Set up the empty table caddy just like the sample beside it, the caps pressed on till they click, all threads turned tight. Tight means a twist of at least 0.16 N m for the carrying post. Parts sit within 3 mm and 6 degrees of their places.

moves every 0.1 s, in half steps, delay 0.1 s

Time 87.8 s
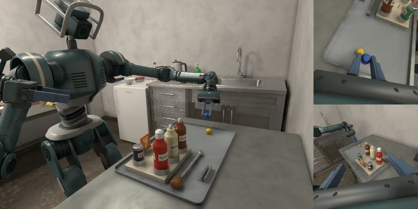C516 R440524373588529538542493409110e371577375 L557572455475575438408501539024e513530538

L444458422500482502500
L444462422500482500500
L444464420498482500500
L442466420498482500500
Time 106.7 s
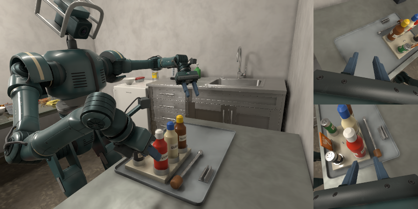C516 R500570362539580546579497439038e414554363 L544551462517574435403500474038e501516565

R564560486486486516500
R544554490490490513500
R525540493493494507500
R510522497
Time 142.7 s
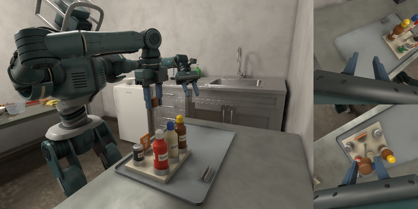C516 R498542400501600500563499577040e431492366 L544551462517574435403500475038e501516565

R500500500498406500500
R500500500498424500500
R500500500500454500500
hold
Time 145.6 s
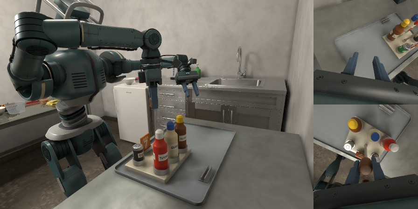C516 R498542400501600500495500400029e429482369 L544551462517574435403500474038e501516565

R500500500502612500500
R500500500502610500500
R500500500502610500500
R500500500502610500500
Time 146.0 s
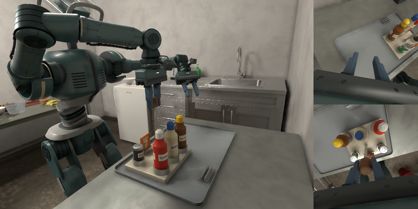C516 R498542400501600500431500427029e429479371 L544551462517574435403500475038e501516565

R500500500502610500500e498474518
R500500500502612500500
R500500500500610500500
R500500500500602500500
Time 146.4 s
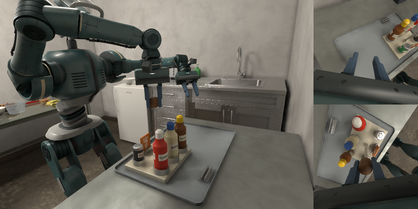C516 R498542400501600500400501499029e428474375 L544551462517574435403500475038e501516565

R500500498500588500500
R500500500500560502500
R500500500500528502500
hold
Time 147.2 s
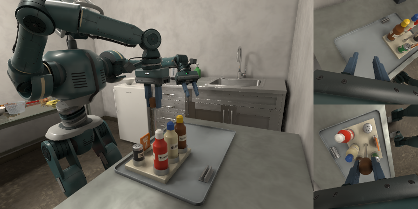C516 R498543400501600499420501560032e428470378 L544551462517574435403500475038e501516565

hold
R500500500502496500500
R500500500500472500500
R500500500500444500500
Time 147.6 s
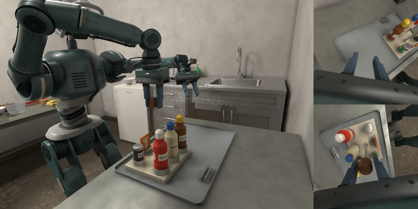C516 R498543400501600500419501559040e428470378 L544551462517574435403500475038e501516565

R500500500500418500500
R500500498500400500500
R500500500498392500500
R500500500498392500500e502516488
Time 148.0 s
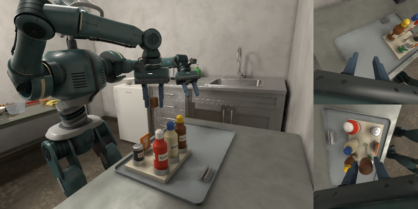C516 R498542400501600500400501509040e428474375 L544551462517574435403500475038e501516565

R500500500500394500500
R500500500500392500500
R500502500500392498500
R500500500500392498500
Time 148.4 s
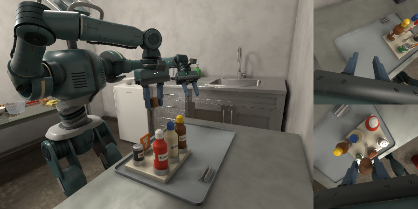C516 R498542400500600500430500429040e429479371 L544551462517574435403500475038e501516565

R500500500498392500500
R500500500498392500500
R500500500500394500500e501514492
R500500500500394500500
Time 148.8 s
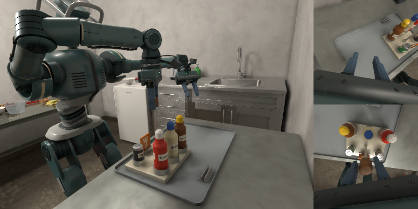C516 R498542400501600500500500400040e429483369 L544551462517574435403500474038e501516565

R500500500500392500500
R500502500498392500500
R500500500500392498500
R500500500500392498500
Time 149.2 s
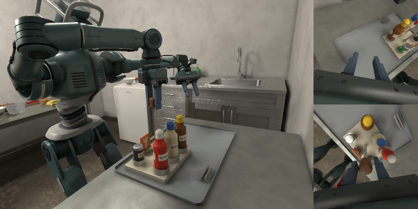C516 R498543400500600500563500422040e430486367 L544551462517574435403500475038e501516565

R500500500500392500500e501512496
R500500500498392500500
R500500502498392500500
R500500500498392500500
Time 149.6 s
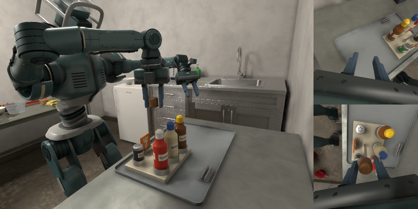C516 R498542400501600500600499499040e430490366 L544551462517574435403500474038e501516565

R500500500500392500500
R500500500500396500500
R500500500500408500500e500506498
R500502500500426500500
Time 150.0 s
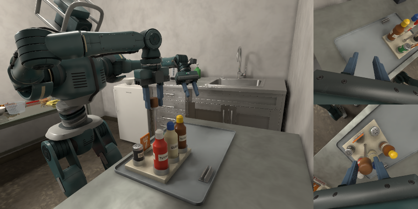C516 R498542400501600500573499568040e431493365 L544551462517574435403500474038e501516565

R500500500500456500500
hold
hold
hold
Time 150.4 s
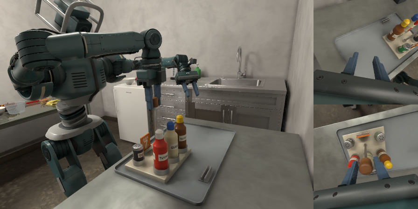C516 R498542400500600500552500585040e431493365 L544551462517574435403500475038e501516565

R500500500500500500484
hold
hold
hold
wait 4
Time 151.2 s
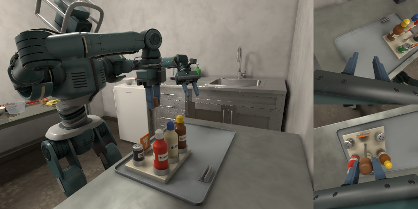C516 R498542400500600500552500585029e431493365 L544551462517574435403500475038e501516565

R500500500500516500500
R500500500500542500493
R500500500500570500504
R500500500500590500500
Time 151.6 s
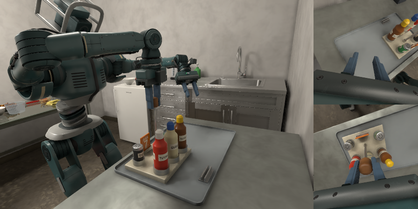C516 R498542400501600500568499573029e431493365 L544551462517574435403500475038e501516565

R500500500500602500500
R500500500500606500500e497482506
R500500500500608500500
R500500500502608500500
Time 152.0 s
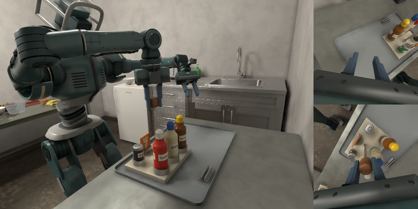C516 R498542400501600500598499519029e431491366 L544551462517574435403500475038e501516565

R500500500502608500500
R500500500502608500500
R500500500500608502500e499480508
R500500500502606502500
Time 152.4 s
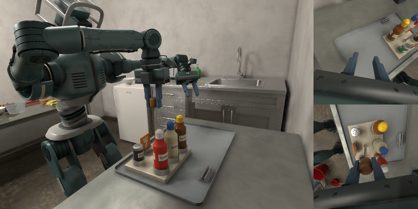C516 R498543400501600500577499436029e430487367 L544551462517574435403500474038e501516565

R500500500502606500500
R500500500502606500500
R500500500502608500500e497478510
R500500500502608500500
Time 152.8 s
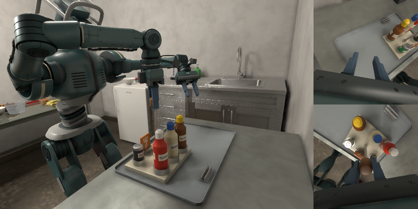C516 R498543400501600500520499402029e429484368 L544551462517574435403500475038e501516565

R500500500502608500500
R500500500502608502500
R500500500502606500500
R500500500502606500500
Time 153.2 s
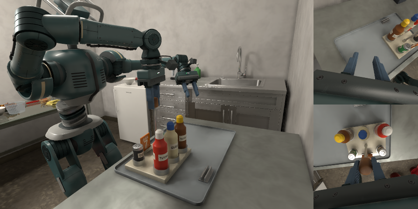C516 R498543400501600500445500416029e429480370 L544551462517574435403500475038e501516565

R500500500500608500500e498474518
R500500500500608500500
R500500500500600500500
R500500498502586500500
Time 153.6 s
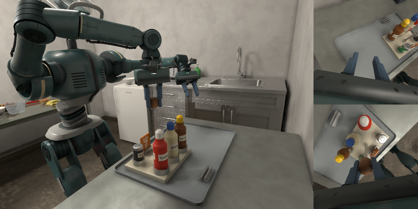C516 R498543400501600500401501486030e428474374 L544551462517574435403500474038e501516565

R500500498502562500500
R500500500500530500500
hold
R500500500500502500500
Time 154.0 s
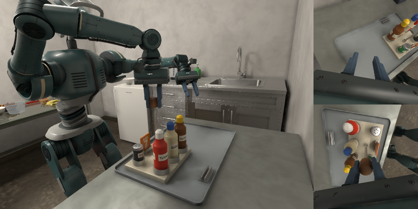C516 R498543400501600500402501521029e428473375 L544551462517574435403500475038e501516565

hold
R500500500500502500531
hold
hold
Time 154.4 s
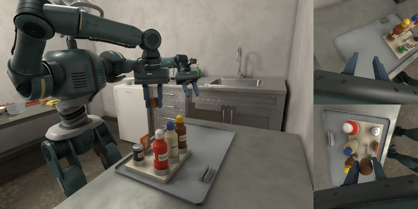C516 R498543400501600500402501521038e428473375 L544551462517574435403500475038e501516565

hold
hold
hold
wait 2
R500494500
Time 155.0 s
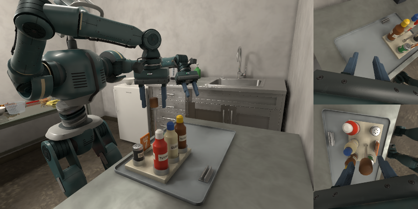C516 R498543400501600500402501522060e428473375 L544551462517574435403500475038e501516565

R500482500
R498462500
R494442499501500496500
R474440495502500488500
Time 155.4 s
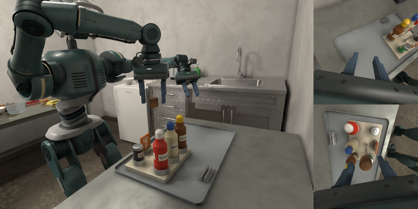C516 R497535400502600500402502522060e426470375 L544551462517574435403500475038e501516565

R447456491503500476500
R423474488506500469500
R413484487507500465500
R417488487506500467500e366494448
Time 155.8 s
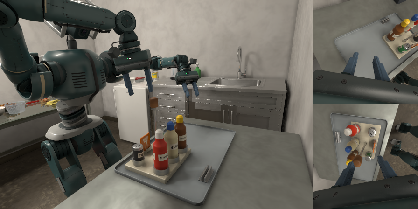C516 R486529398519598503404518522060e411465368 L544551462517574435403500475038e501516565

R423492490506500469500
R436494494503500474500
R456496496502500482500
R476498497
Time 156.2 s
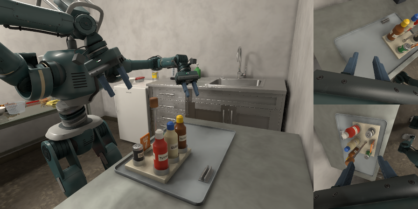C516 R470527396542591506411539523060e382467357 L544551462517574435403500475038e501516565

R492500499500498498500
hold
hold
hold
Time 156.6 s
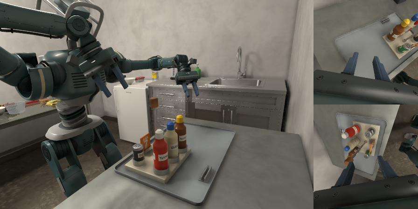C516 R469527395543590506411540523060e380468357 L544551462517574435403500474038e501516565

hold
hold
hold
hold
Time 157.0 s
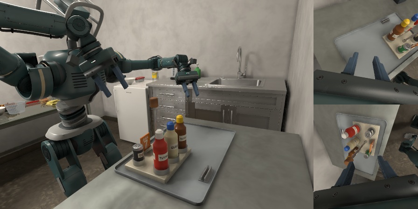C516 R469527396542590506411540523060e380468357 L544551462517574435403500475038e501516565

hold
hold
hold
hold
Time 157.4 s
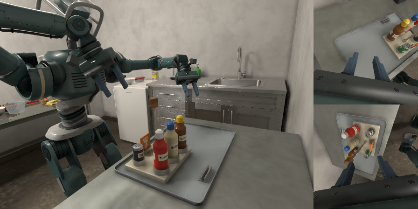C516 R469527395542590506411540523060e380468357 L544551462517574435403500475038e501516565

done
